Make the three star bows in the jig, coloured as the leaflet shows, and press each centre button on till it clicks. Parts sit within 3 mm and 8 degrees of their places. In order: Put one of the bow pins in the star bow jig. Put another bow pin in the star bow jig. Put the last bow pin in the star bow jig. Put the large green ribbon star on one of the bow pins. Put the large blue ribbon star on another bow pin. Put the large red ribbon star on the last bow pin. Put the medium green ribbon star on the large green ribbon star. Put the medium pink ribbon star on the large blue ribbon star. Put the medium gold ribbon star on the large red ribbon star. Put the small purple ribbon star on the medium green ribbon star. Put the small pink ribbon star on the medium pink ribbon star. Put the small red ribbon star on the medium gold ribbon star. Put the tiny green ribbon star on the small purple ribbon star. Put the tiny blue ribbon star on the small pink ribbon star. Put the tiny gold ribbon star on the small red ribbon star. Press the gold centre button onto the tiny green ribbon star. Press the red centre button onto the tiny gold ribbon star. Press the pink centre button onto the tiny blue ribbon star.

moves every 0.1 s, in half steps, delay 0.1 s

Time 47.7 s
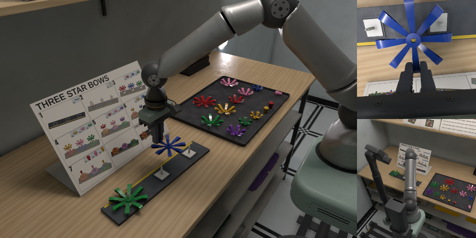C533 R481644435501600501436501423011e559540436

R480524446
R489528473498502502500
R497518490
R500506498500500500500
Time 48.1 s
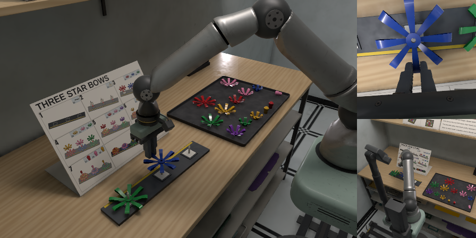C533 R478649428500600500435500424011e555543433

hold
hold
R500514502
R500530502
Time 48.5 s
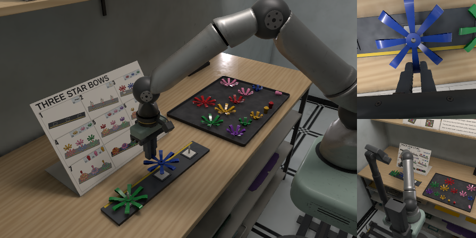C533 R478650428500600500435500424011e555544433

R500538502500502500500
R502538500
R500534500
R500526500
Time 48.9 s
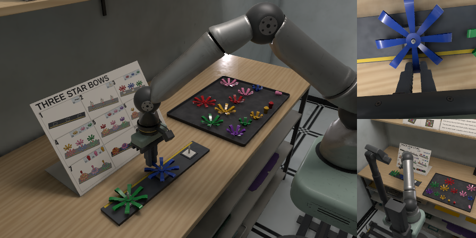C533 R478658428500600500435500424011e552547433

R500514500
R500504500
hold
hold
R500500500500500500510
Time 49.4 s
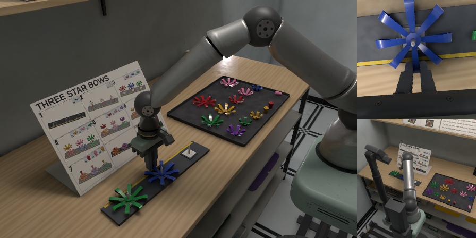C533 R478660428500600500435500424011e551548433

hold
hold
hold
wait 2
R500476502
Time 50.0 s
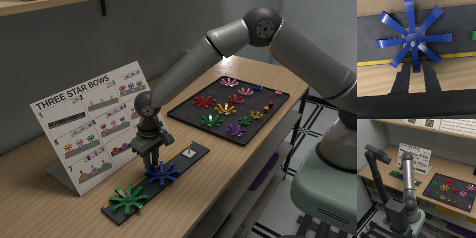C533 R478660428500600500435500424021e551548433

R503452508500500500503
R511436531
R518436558500498500500
R527450584
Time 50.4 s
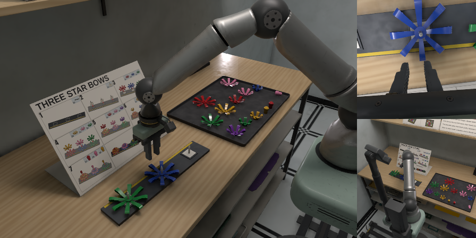C533 R480648435499600501435500424024e557541436

R532470597
R532486601500498498500e528484553
R533494603
R535500603
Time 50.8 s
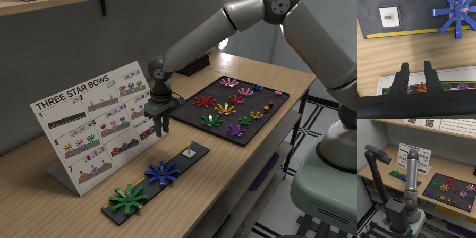C533 R489643460500600500436500423024e564537447

R535500603500498500500
R533500603
R533500605500498500500
R533500605
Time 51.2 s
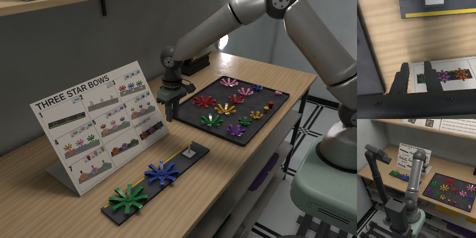C533 R496643480500600500437500422024e569536457

R535500603500498500500
R535500603
R533502603500498500500
R533502603
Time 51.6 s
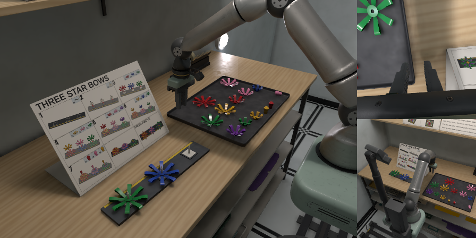C533 R504643503500600500439500421024e573539467

R533500603500498500500
R535500603
R535502603502498500500
R533506603
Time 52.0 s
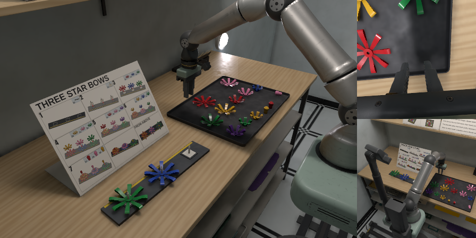C533 R512644526500600500440500420024e577544478

R532512601
R530526593500500500500
R526538578500498500500
R515544547
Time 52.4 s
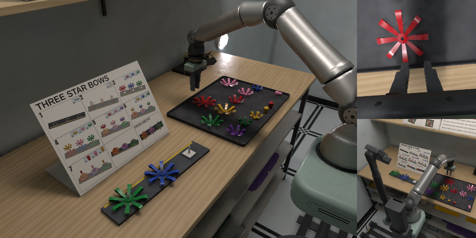C533 R519649546500600500441500420024e579554489

R506538519
R501520506
R500508502
R500500500
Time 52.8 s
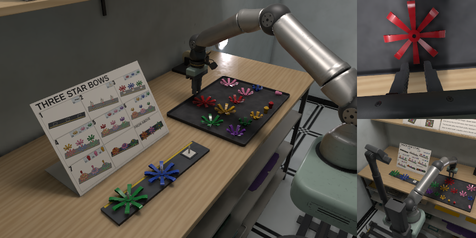C533 R520654549500600500441500419024e578558491

hold
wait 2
R500512500
R500522500
R500530500
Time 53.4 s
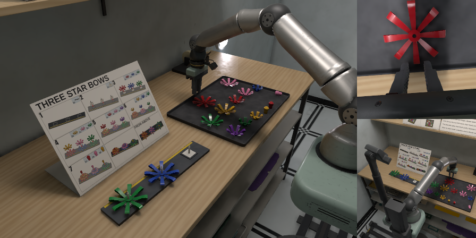C533 R520657549500600500441500419024e578559491

R498534500
R500530500
R500518500
R500508500
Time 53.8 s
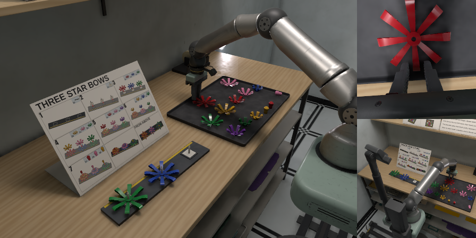C533 R520662549500600500441500419024e577562492

hold
hold
R500500500500500500482
hold
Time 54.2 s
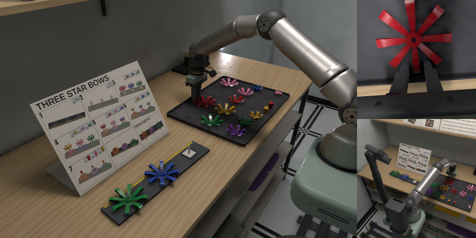C533 R520663549500600500441500419024e577562492

hold
hold
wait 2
R500478500
R500456496
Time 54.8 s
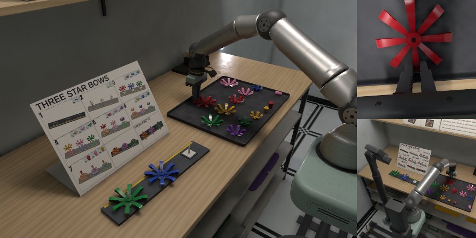C533 R520663549500600500441500419011e577561492

R498434480e516458484
R492424459500502500500
R489434435
R483456415
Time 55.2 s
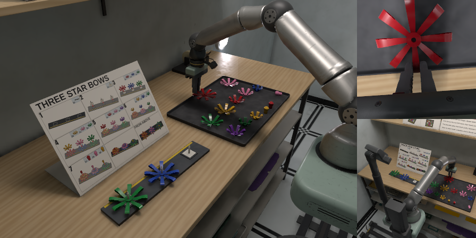C533 R519648543500600501440500420011e580549485

R482474405
R482486399498502500500
R482494397
R482498399500502498500
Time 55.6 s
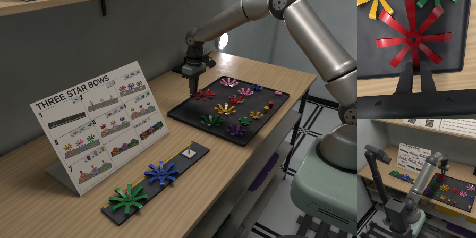C533 R514643518500600500439500421011e579539474

R480500400500502498500
R480500400498502500500
R482500399498502500500
R482500397500502500500
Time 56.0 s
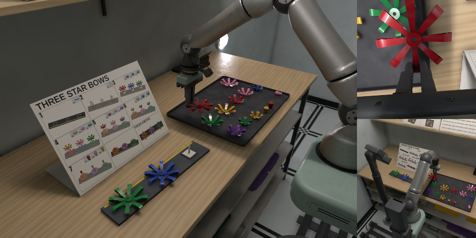C533 R510643499500600500438500421011e577534463

R480500398500502500500
R482500399500502500500
R482502399500502500500
R482506399
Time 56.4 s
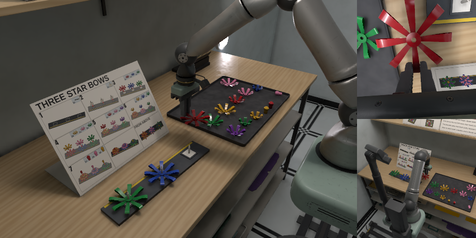C533 R504643473500600500437500423011e574531453

R480512406
R484518417498502500500
R491524447
R495528474
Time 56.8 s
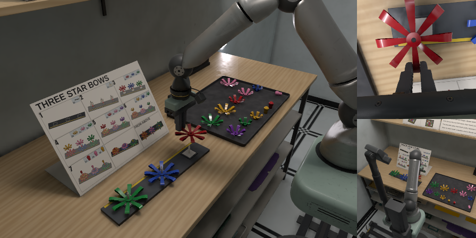C533 R501647456500600500436500423011e570531446

R499518490
hold
R500500500
hold
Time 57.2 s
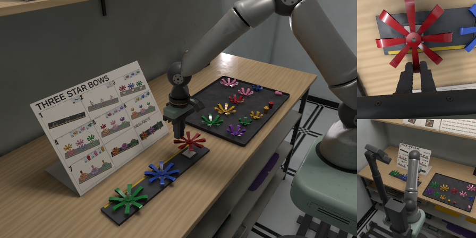C533 R501649455500600500436500423011e569532446

hold
hold
R500514500502500500500
R500528502
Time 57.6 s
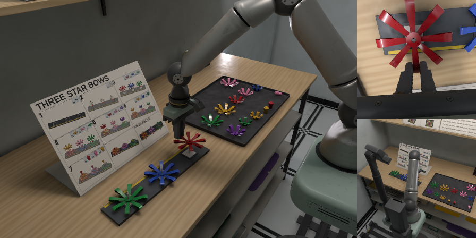C533 R500650455500600500436500423011e568533446

R500536500
R500538500
R500534500
R500528500
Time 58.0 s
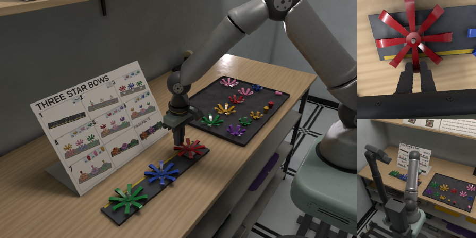C533 R500658455500600500436501423011e565536446

R500514500
R500504500
hold
hold
R500500500500500500510
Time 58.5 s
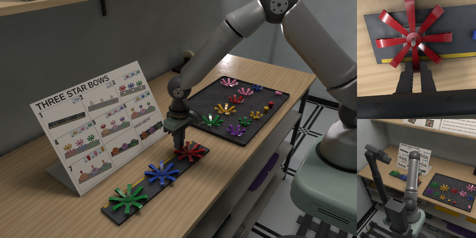C533 R500660455500600501436500423011e564537447

hold
hold
hold
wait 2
R500482500
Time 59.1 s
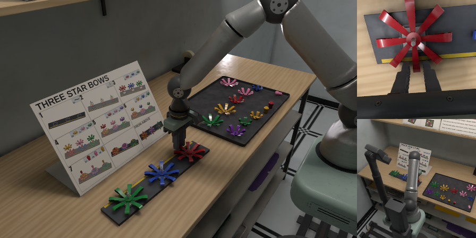C533 R500660455500600501436500423021e564537447

R500460504500500500503e523482506
R510442521
R520438540500498500500
R528448559500496500500
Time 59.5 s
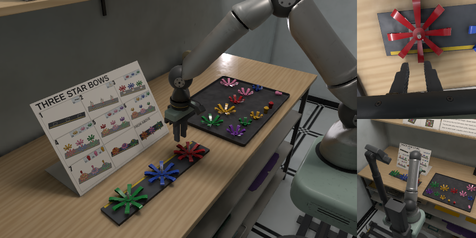C533 R504647461500600501437500422024e571532448

R536464577500494500500
R541480584500494500500
R543490584500494498500
R541498586500494498500
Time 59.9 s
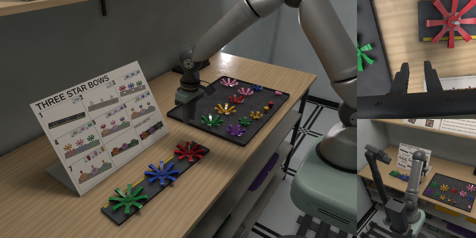C533 R512644477500600501440500420024e579528455

R541502588500494500500
R541508586500494500500
R539516583500494500500
R536530573500496500500
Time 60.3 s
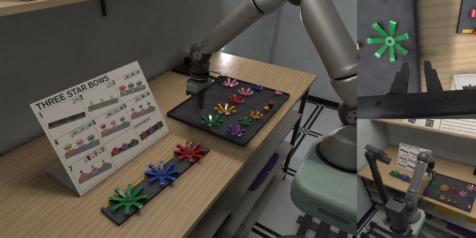C533 R522646498500600500444500417024e583530463

R530540557500498500500
R516538535500498500500
R505532514
R500518502
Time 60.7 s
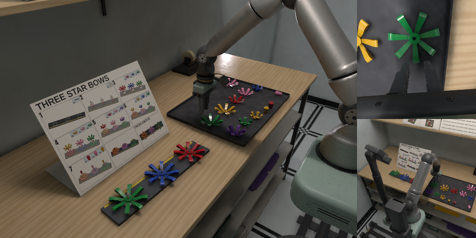C533 R525653504500600500445500416024e583534470

R500506500
hold
hold
R500518498
R500534498
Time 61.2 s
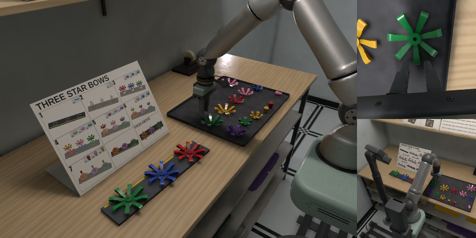C533 R525656504500600500445500416024e582535470

R498536498
R500528500
R500516500
R500506500
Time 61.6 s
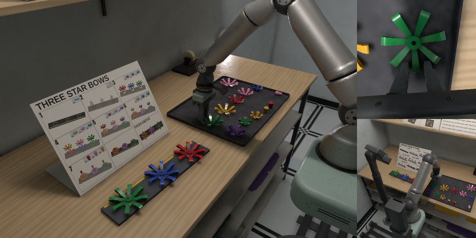C533 R525662504500600500445500416024e579538472

hold
R502500502500500500482
hold
R500500500
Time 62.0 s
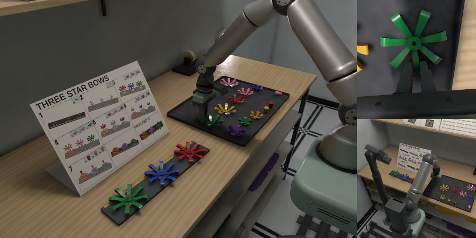C533 R525662504500600500445500416012e579538472

hold
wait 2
R500478500
R498452496
R488430481
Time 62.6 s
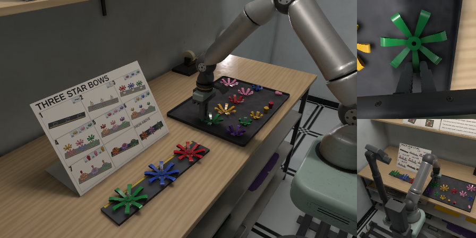C533 R525657504500600500445500416011e581535470

R476424460
R461436438
R450456423
R443476415
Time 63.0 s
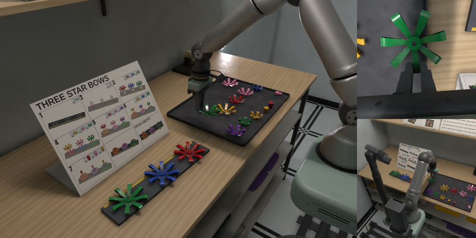C533 R517643491500600500445500416011e582529461

R443490411500502500500
R443498409
R443500409e469510471
R443500409e467512473
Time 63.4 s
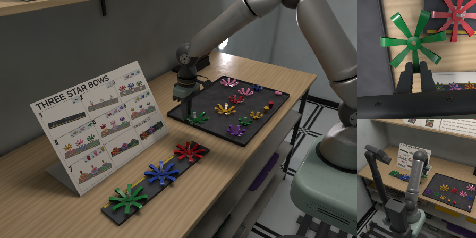C533 R502642469500600500444500417011e575530453

R443500409500502500500
R443500409
R445500409
R443500409498502502500
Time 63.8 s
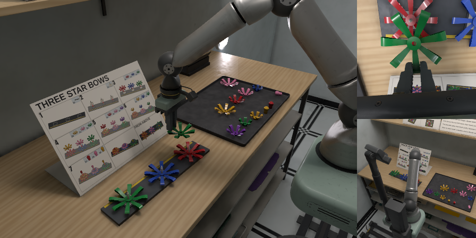C533 R489642449500600500443500418011e566534445

R443500409
R443500409
R443500411500502500500
R443502409
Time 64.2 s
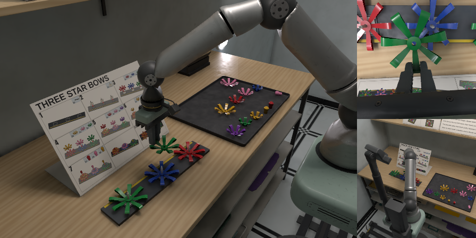C533 R476642429500600500442500419011e557541436

R443502409
R443502409
R443504411
R447512415500502502500
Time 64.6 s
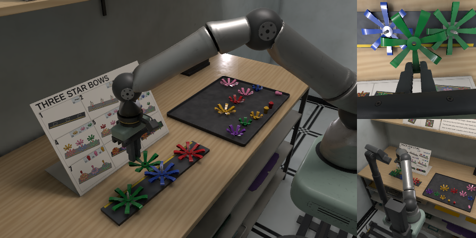C533 R464642411500600500442500419011e548552425

R454520424
R469526449
R481528476
R493516493
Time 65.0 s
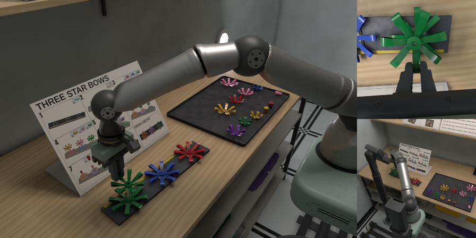C533 R457647400500600500441500419011e542564418

hold
hold
hold
R498514500500502498500
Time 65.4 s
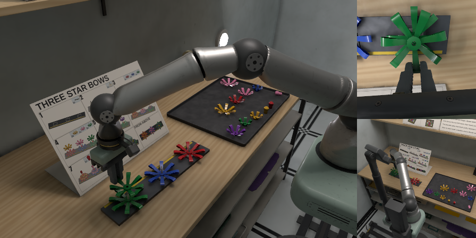C533 R456648399500600500441500419011e542564418

R498526500
R500534500
R500530500
R500528500
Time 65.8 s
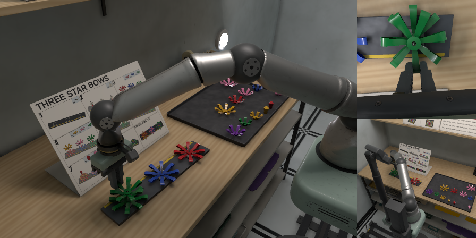C533 R456655399500600500441500420011e540568417

R500524500
R500512500
R500504500
hold
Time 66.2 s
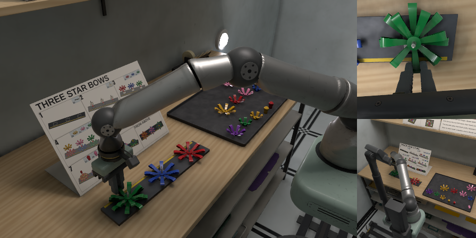C533 R456658399500600500441500420011e540569417

hold
R500498500500500500510
hold
hold
hold
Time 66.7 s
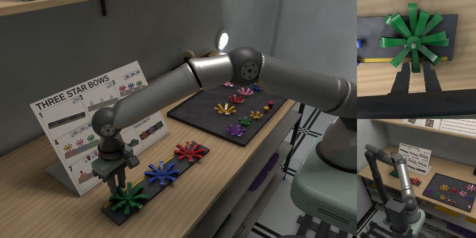C533 R456657399500600500441500420021e540569417

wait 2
R500478502
R505456508500500500503
R517446532500496500500
R532448561500490500500
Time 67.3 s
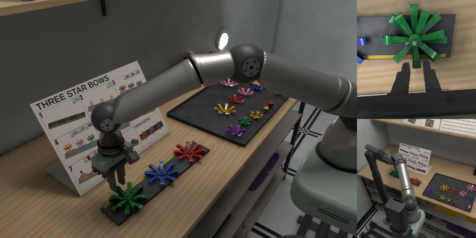C533 R457651401500600500441500419025e542563419

R542460580500486500500e536432559
R549476589500484500500
R550490593500482498500
R552496591500480498500
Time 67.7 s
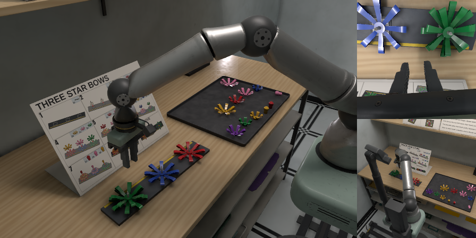C533 R467644419500600500450500413024e551549432

R552500593500478500500
R550500595500478500500
R550500593500476498500
R550500591500476498500
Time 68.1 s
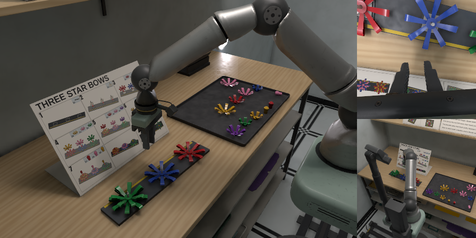C533 R479644440500600500466500406024e559541444

R552498593500476500500
R550500593500474500500
R550500593500472500500
R550500593500472500500
